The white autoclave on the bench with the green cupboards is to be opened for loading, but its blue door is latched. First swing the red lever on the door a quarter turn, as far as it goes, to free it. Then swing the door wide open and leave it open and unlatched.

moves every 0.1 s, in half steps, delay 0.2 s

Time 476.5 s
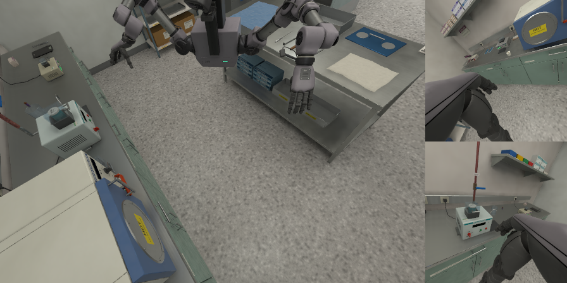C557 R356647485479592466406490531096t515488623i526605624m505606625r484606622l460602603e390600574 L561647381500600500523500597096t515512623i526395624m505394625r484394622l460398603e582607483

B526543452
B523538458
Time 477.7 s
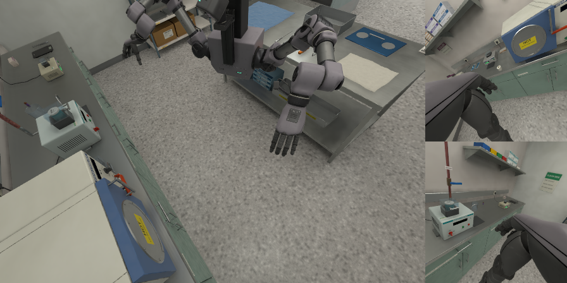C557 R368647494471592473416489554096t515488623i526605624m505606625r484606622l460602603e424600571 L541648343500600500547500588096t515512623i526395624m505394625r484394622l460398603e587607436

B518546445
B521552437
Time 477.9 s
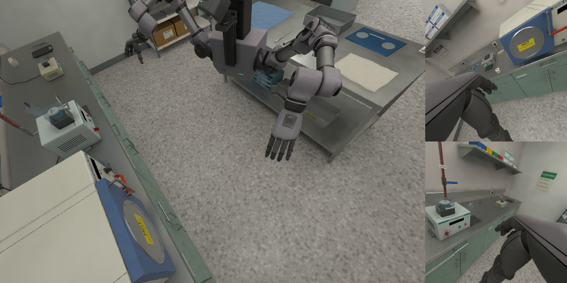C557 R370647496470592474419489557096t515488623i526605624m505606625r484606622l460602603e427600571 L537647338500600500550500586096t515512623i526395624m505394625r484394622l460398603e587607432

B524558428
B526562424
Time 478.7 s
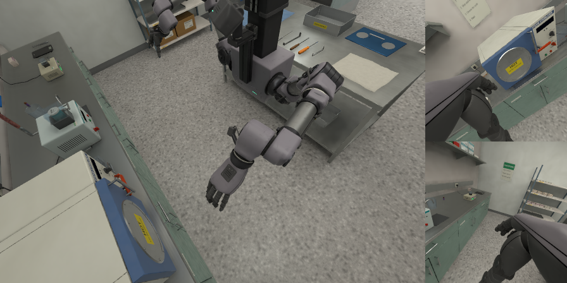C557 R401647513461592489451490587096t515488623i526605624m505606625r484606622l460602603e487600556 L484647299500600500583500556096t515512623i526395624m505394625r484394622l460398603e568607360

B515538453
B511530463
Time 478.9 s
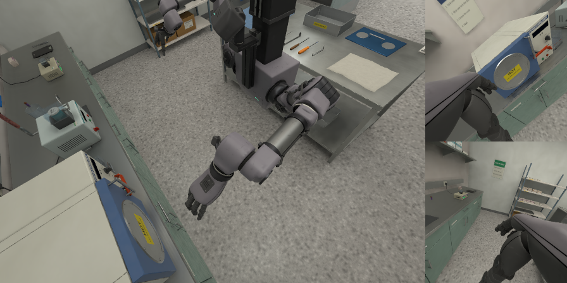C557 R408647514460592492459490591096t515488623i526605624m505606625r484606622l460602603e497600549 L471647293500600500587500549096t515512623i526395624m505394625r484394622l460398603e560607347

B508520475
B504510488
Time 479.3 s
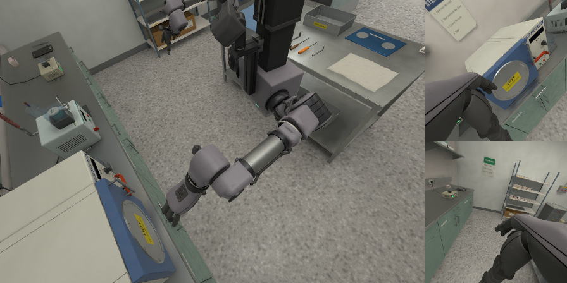C557 R414647515460592496466490594096t515488623i526605624m505606625r484606622l460602603e505600544 L460647290500600500591500542096t515512623i526395624m505394625r484394622l460398603e553607338

hold
hold
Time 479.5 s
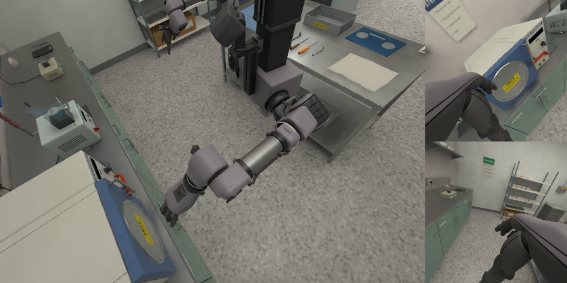C557 R414647516460592496467489594096t515488623i526605624m505606625r484606622l460602603e506600543 L459647291500600500591500542096t515512623i526395624m505394625r484394622l460398603e552607337

L504506500504506506500t500499500i500501500m500501500r500501500l500501500
L510514497508512512500t500496501i500504501m500504500r500505500l501503502
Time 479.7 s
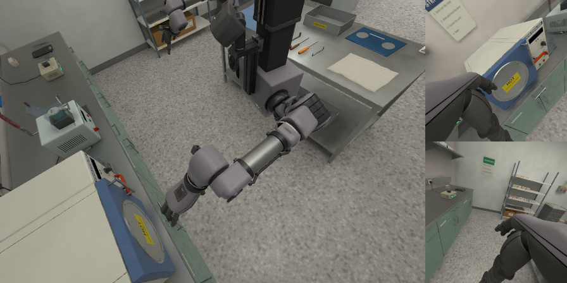C557 R414647516460592496467489594096t515488623i526605624m505606625r484606622l460602603e505600543 L460647291500600500591500542096t515512623i526395624m505394625r484394622l460398603e553607337

L512522496512518519500t500493501i499507501m500508500r501508500l501505503
L514526497513522527500t500491501i499509501m500510500r501509500l502507504
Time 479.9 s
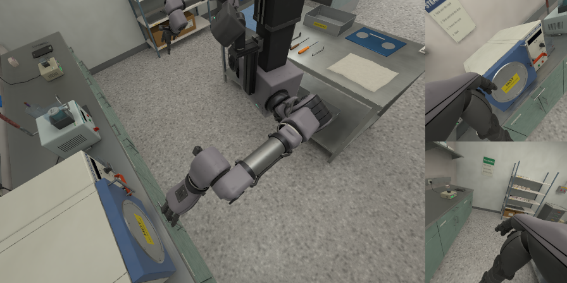C557 R414647516460592496467489594096t515488623i526605624m505606625r484606622l460602603e505600543 L460649291496600503592503538096t515510623i526397625m505395625r484396622l461399604e556608335

L515528499512522530500t500490500i499510500m500511500r501510500l502507503
L515526501513520533500t500489500i499510500m500511500r501510500l502507503
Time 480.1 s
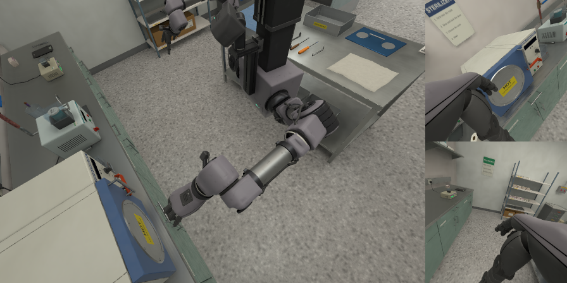C557 R414647516460592496467489594096t515488623i526605624m505606625r484606622l460602603e506600543 L461651291487599508595510531087t515505624i525403626m505402625r485402622l461404606e561612331

L512528502512518535500t500489500i499510500m500510500r501511500l502507502
L511530504510516536500t500494500i500504500m500505500r500505500l502509501
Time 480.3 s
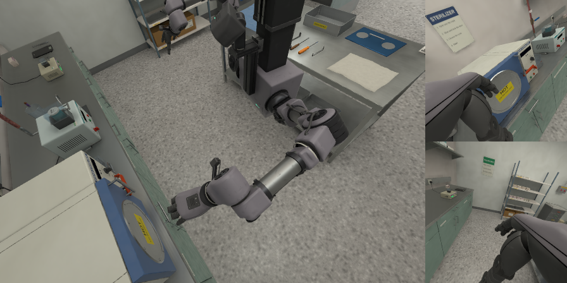C557 R414647516460592496467489594096t515488623i526605624m505606625r484606622l460602603e506600543 L463654291477596514595520524073t515498624i524409626m505409625r485409622l462408608e568617326

L512532509510514536500t500494500i500503500m500505500r500505500
L510534512510512536500i500504500m500504500r500504500l501503500
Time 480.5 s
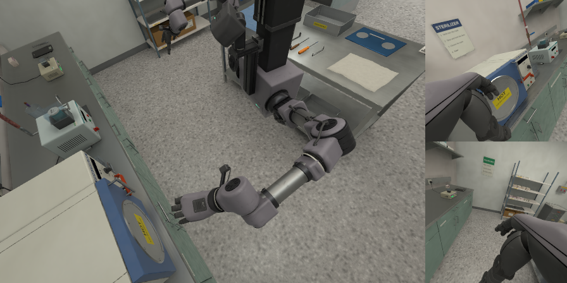C557 R414647516460592496467489594096t515488623i526605624m505606625r484606622l460602603e506600543 L463657291465592519593532519063t515492624i524414626m505414625r486414622l464414609e574624322

L508536512511510538500
L508536512511504538500t500496500i500501500
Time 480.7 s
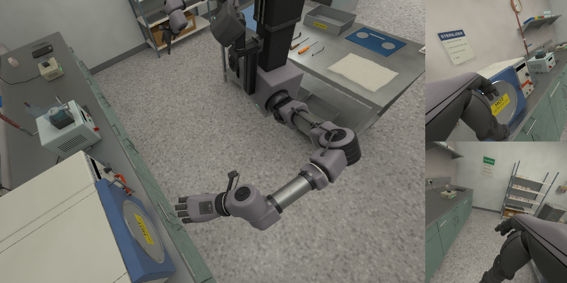C557 R414647516460592496467489594096t515488623i526605624m505606625r484606622l460602603e506600543 L464660293454586524589543516058t515489624i524416626m505417625r486416622l464417609e580632319

L507534509509498538500t500499500i500501500
L506534507511494538500
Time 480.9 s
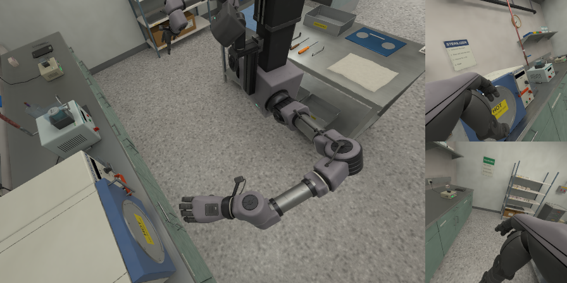C557 R414647516460592496467489594096t515488623i526605624m505606625r484606622l460602603e506600543 L464663294443577528582554517055t515488624i524418626m505418625r486418622l464417609e585642315

L505532504512488537500
L504530501515484534500
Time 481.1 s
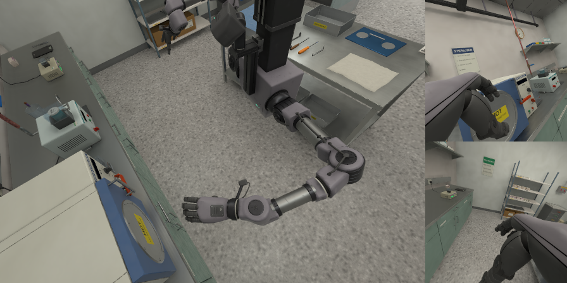C557 R414647516460592496467489594096t515488623i526605624m505606625r484606622l460602603e506600543 L465667295432567529573565520054t515487624i524418626m505418625r486418622l464417609e590654313

L497532501518482532500
L492534505519480529500
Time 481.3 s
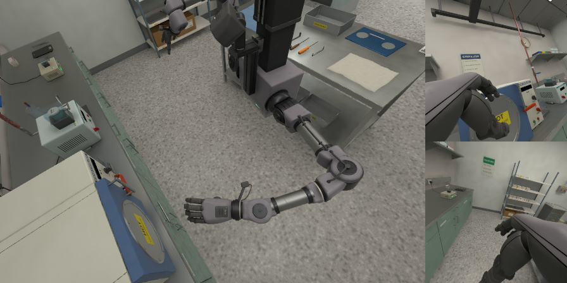C557 R414647516460592496467489594096t515488623i526605624m505606625r484606622l460602603e506600543 L465669295423557528563572528054t515488624i524418626m505418625r486418622l464417609e593669313

L481538516522480526500
L469540527526480523500
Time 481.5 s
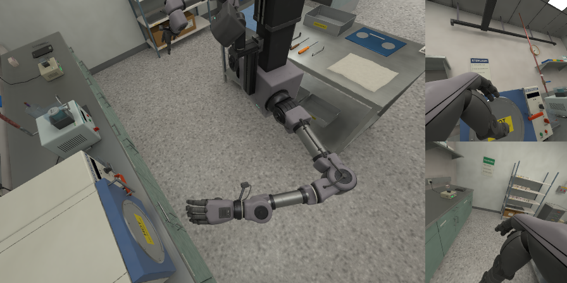C557 R414647516460592496467489594096t515488623i526605624m505606625r484606622l460602603e506600543 L464672295415546526553576537054t515488624i524418626m505418625r486418622l464417609e593685314

L449542543525484518500
L433540554522488515500
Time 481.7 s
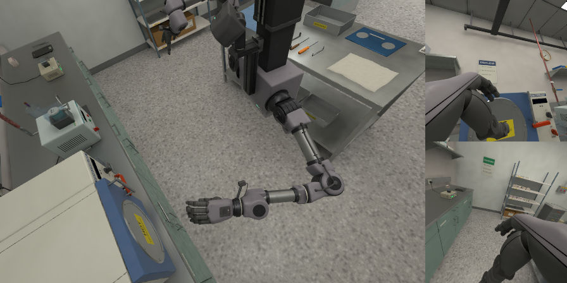C557 R414647516460592496467489594096t515488623i526605624m505606625r484606622l460602603e506600543 L460676298410536524543576548054t515488624i524418626m505418625r486418622l464417609e588705318

L420538559517494511500
L412536556511496504500
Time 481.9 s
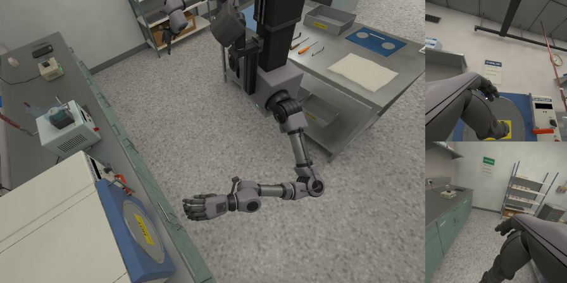C557 R414647516460592496467489594096t515488623i526605624m505606625r484606622l460602603e506600543 L456679302408531523538575554054t515488624i524418626m505418625r486418622l464417609e583715322

L411534549
L408532546501498496500
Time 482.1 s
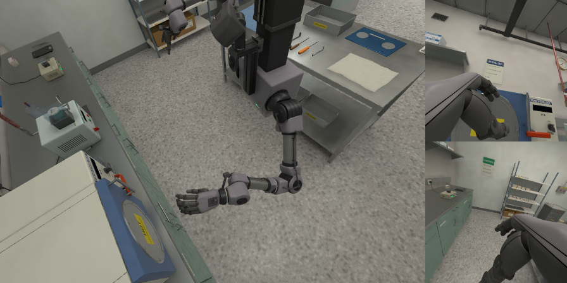C557 R414647516460592496467489594096t515488623i526605624m505606625r484606622l460602603e506600543 L444683309406526522534573560054t515488624i524418626m505418625r486418622l464417609e560736338

L408530546498500493500
L407526548497502492500
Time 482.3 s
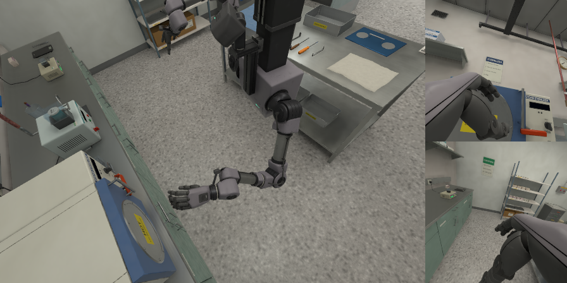C557 R414647516460592496467489594096t515488623i526605624m505606625r484606622l460602603e506600543 L437686313406526522534572560054t515488624i524418626m505418625r486418622l464417609e552740344

L406524550497502492500
L406522550495502492500
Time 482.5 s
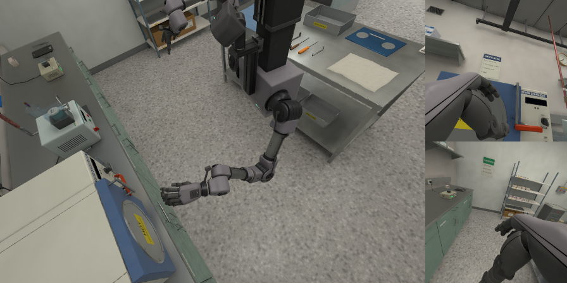C557 R414647516460592496467489594096t515488623i526605624m505606625r484606622l460602603e506600543 L427689318407529522536572560054t515488624i524418626m505418625r486418622l464417609e539742353

L405520554494502489500
L407518552492504488500
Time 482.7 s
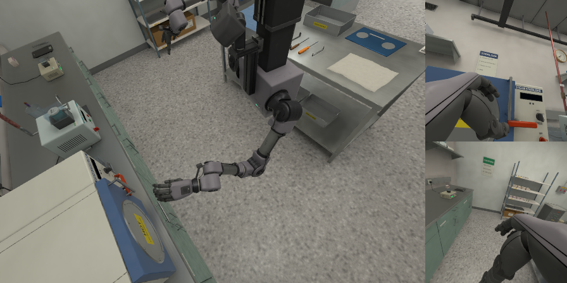C557 R414647516460592496467489594096t515488623i526605624m505606625r484606622l460602603e506600543 L414692324408532523539571558054t515488624i524418626m505418625r486418622l464417609e524741365

L409518553490504488500
L412518550489502489500
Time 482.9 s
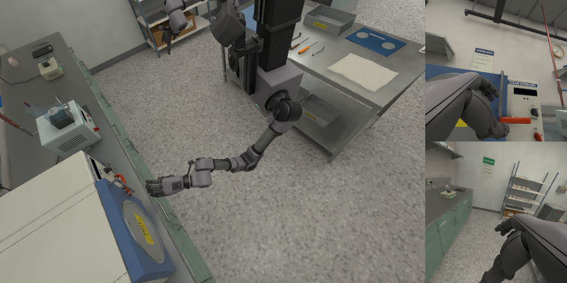C557 R414647516460592496467489594096t515488623i526605624m505606625r484606622l460602603e506600543 L405694330410537523543571555054t515488624i524418626m505418625r486418622l464417609e515738371

L416516547487502489500
L416516547486502486500
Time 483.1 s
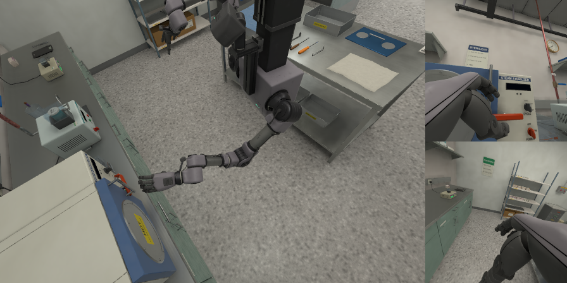C557 R414647516460592496467489594096t515488623i526605624m505606625r484606622l460602603e506600543 L395696335412541522547572552054t515488624i524418626m505418625r486418622l464417609e508734376

L422514541482500487500
L424516537479498488500
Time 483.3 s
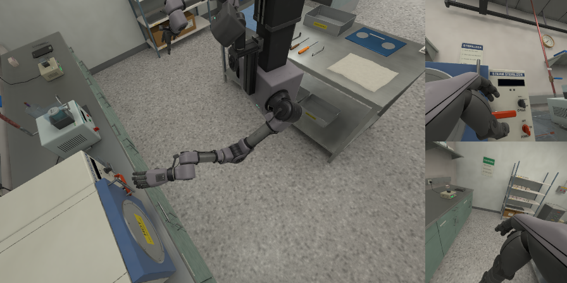C557 R414647516460592496467489594096t515488623i526605624m505606625r484606622l460602603e506600543 L386698340414547521551572548054t515488624i524418626m505418625r486418622l464417609e502729379

L430516527475494488500
L433516517471492487500
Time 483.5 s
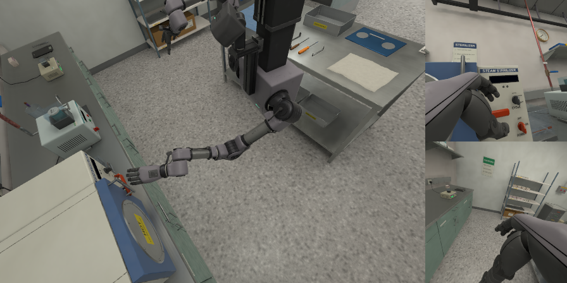C557 R414647516460592496467489594096t515488623i526605624m505606625r484606622l460602603e506600543 L380700343416551518553573543054t515488624i524418626m505418625r486418622l464417609e499726381

L445518503466490487500
L460524493463488490500
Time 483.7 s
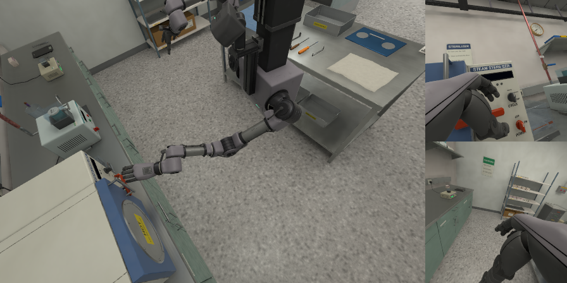C557 R414647516460592496467489594096t515488623i526605624m505606625r484606622l460602603e506600543 L373702346418556511556574538054t515488624i524418626m505418625r486418622l464417609e495721383

L476530491462488492500
L488534493463490490500
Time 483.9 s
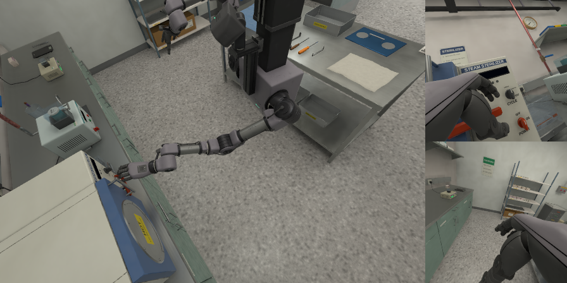C557 R414647516460592496467489594096t515488623i526605624m505606625r484606622l460602603e506600543 L366705345421561498558576528054t515488624i524418626m505418625r486418622l464417609e490714384

L496534494464492488500
L500532496465494485500
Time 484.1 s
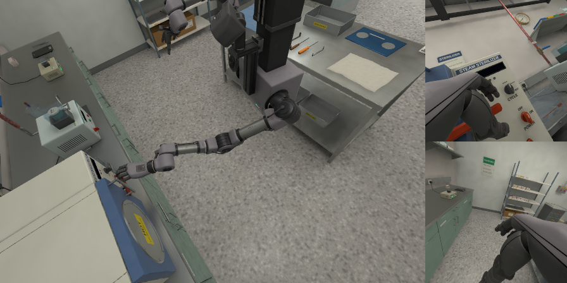C557 R414647516460592496467489594096t515488623i526605624m505606625r484606622l460602603e506600543 L365707344423562489559577522054t515488624i524418626m505418625r486418622l464417609e489713385

L501534496465496480500
L504538495465496478500
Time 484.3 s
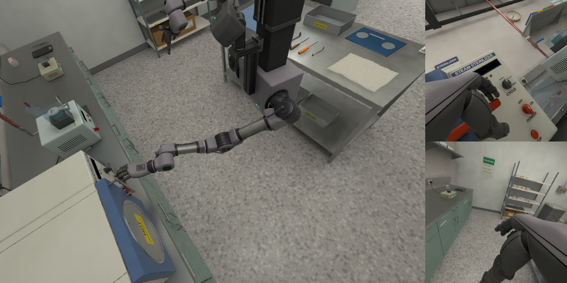C557 R414647516460592496467489594096t515488623i526605624m505606625r484606622l460602603e506600543 L365710343426563476563577511056t515488624i524416626m505416625r486418622l464417609e489712386

L505542493466496476500i500505500m500504501
L506542489467496475500m500505501
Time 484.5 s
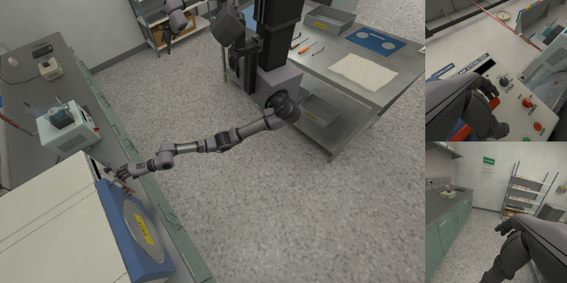C557 R414647516460592496467489594096t515488623i526605624m505606625r484606622l460602603e506600543 L365712342431564467567574501058t515488624i524414626m505414625r486418622l464417609e489712387

L509540486467496475500i499507500m500506501
L510538485467498475500m500507501
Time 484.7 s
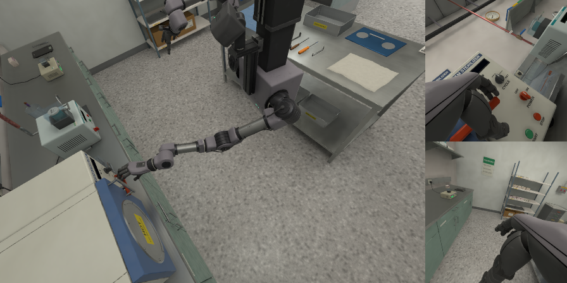C557 R414647516460592496467489594096t515488623i526605624m505606625r484606622l460602603e506600543 L365713342434564460571570495058t515488624i524414626m505414625r486418622l464417609e489712387

L512536481467498475500i499508499m500508500
L514532480467496475500i499509499m500509500
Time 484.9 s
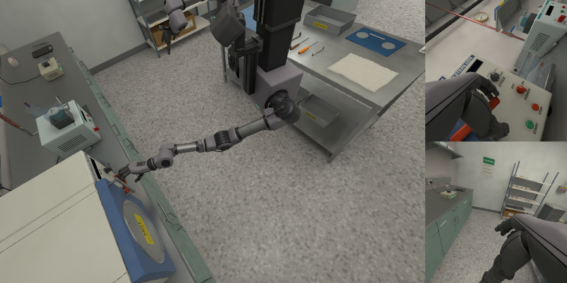C557 R414647516460592496467489594096t515488623i526605624m505606625r484606622l460602603e506600543 L366716341440562449577562485058t515488624i524414626m505414625r486418622l464417609e488712387

L515532478467496475500
L516530474467498475500i499510499m500509500
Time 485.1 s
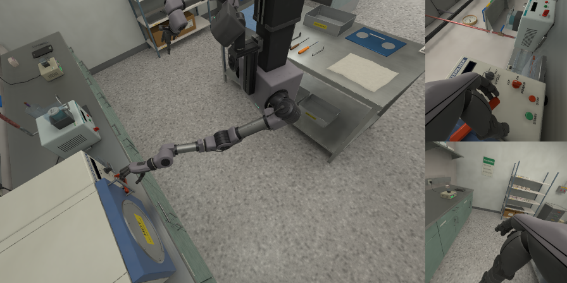C557 R414647516460592496467489594096t515488623i526605624m505606625r484606622l460602603e506600543 L367717340444560443580556479058t515488624i524415625m505415625r486418622l464417609e488712388

L519528473466498476500i499510500m500510500
L520524471466498476500
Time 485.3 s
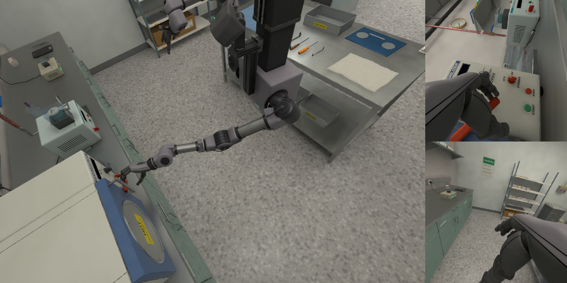C557 R414647516460592496467489594096t515488623i526605624m505606625r484606622l460602603e506600543 L368719338449555434585544471057t515488624i524416625m505415625r486418622l464417609e488711388

L520520469466496476500i499510500m500511500
L522518465464496476500i499511500
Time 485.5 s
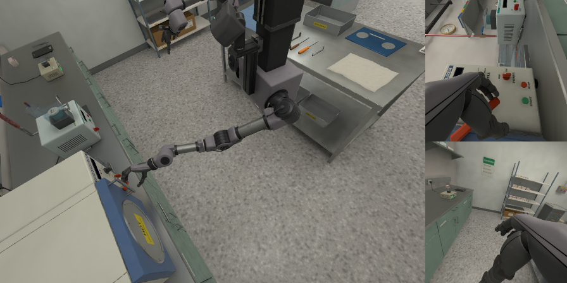C557 R414647516460592496467489594096t515488623i526605624m505606625r484606622l460602603e506600543 L369720337453550427588534466057t515488624i524416625m505415625r486418622l464417609e488712388

L522514465466498476500i499511499m500512499
L524510464466498476500i499511499m500512499
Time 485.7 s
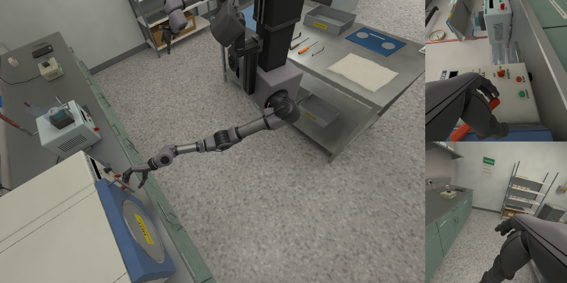C557 R414647516460592496467489594096t515488623i526605624m505606625r484606622l460602603e506600543 L370721335456543421590522462057t515488624i524416625m505415626r486418622l464417609e488712388

L526506461466498476500i499511499m500512499
L526504459469498480500i499512499m500513499
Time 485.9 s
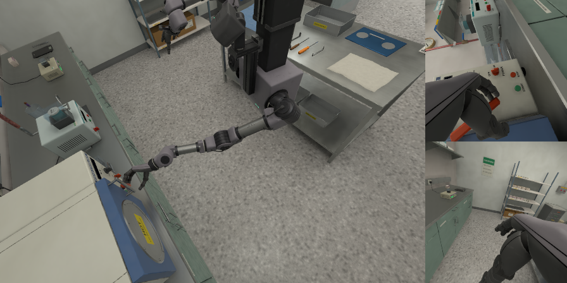C557 R414647516460592496467489594096t515488623i526605624m505606625r484606622l460602603e506600543 L371722333459537417591510460056t515488624i524417625m505416626r486418622l464417609e488712387

L526500459478498485500
L522498464489498494500i499512499m500514498
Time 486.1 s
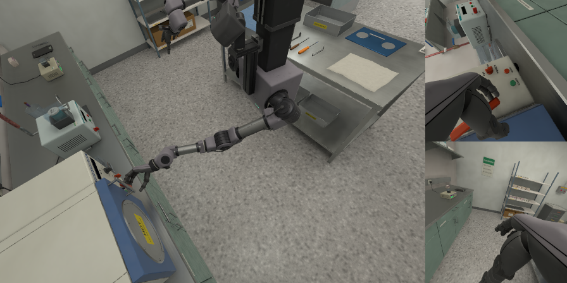C557 R414647516460592496467489594096t515488623i526605624m505606625r484606622l460602603e506600543 L373722331461530413591498458056t515488624i524417625m505415626r486417622l464417609e489712387

L518496470
L513494477m500515498r500503500
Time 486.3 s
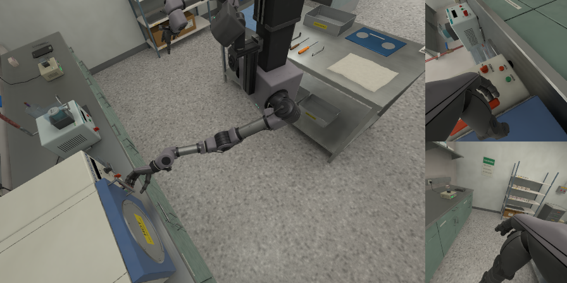C557 R414647516460592496467489594096t515488623i526605624m505606625r484606622l460602603e506600543 L374723329461527412591494458056t515488624i524418626m505416626r486416622l464417609e489713387

Lm500515497
Lm500516497r500504500
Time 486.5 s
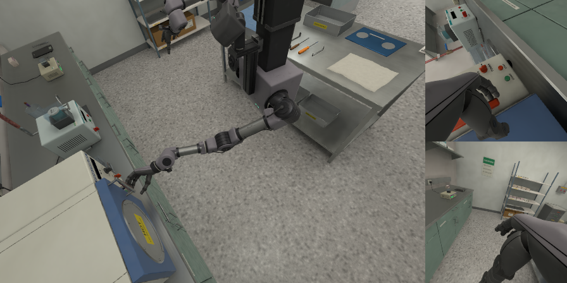C557 R414647516460592496467489594096t515488623i526605624m505606625r484606622l460602603e506600543 L375723329461527412590493458056t515488624i524418626m505415626r486415622l464417609e490714387

L510494480500496500500t500499500i499506499m500508498r500501500l500502500
L504494489503502499500t500495500i500502500m500503499l501505500
L496492499507508498500t500492500i500501500m500501500r500501500l502508500
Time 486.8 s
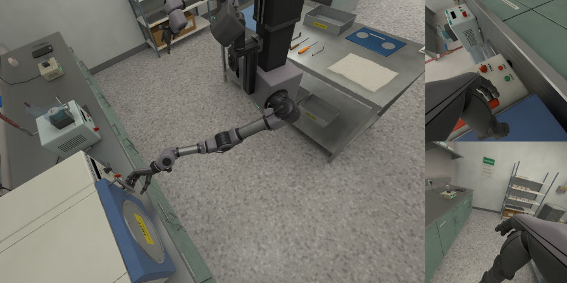C557 R414647516460592496467489594096t515488623i526605624m505606625r484606622l460602603e506600543 L375723329461527412590493458056t515488624i524418626m505416626r486415622l464417609e490714387

L499490513510510497500t500490500i500501500m500501500r500501500l500499500
L507486522510510497500t500496500i500504500m500502500r500501500l500501500
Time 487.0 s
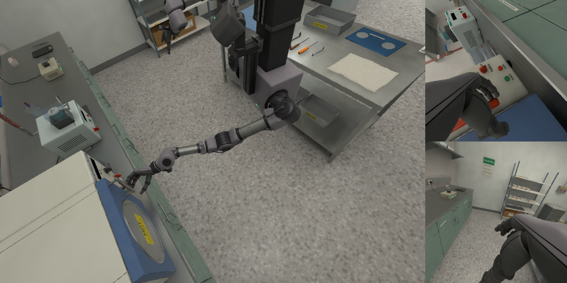C557 R414647516460592496467489594096t515488623i526605624m505606625r484606622l460602603e505600543 L375723329459528413589493456054t515485624i524417626m505415625r486415621l465420609e489713387

L521480523510510497500t501485497i499512499m500507499r500502500
L535462515510512497500t502475492i499518497m500511498r500504500l500501500
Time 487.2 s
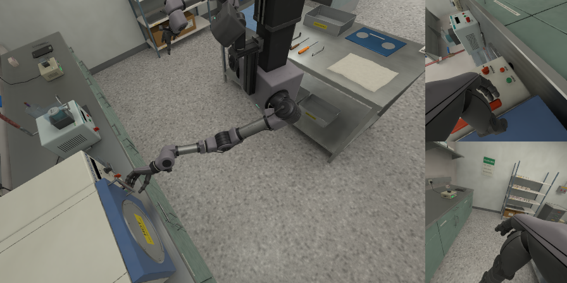C557 R414647515460592496466489594096t515488623i526605624m505606625r484606622l460602603e505600543 L374721330456531416587493452047t515479624i524418625m505416625r486416622l465421609e489713387

L539442500509516499500t499503500i500499500m500501500r500501500l500501500
L537424486506520500500t499510503i500496501m500499501r500503500l501504500
